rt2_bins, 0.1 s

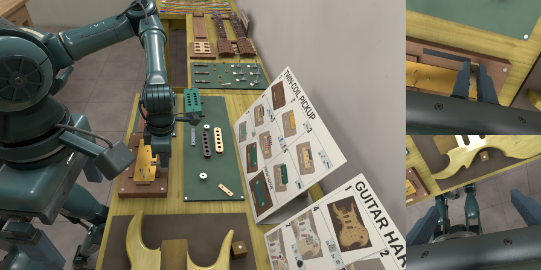R 364 -220 1163, 0 0 -100, 0 -100 0, 110. L 411 89 921, 1 1 -100, 14 -99 0, 12. Base. Camera 525 -386 1471, -2 73 -68, 100 7 5

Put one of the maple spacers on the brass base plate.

0 128 128 128 128 128 128 0 121 126 126 128 128 128 234 128 128 128
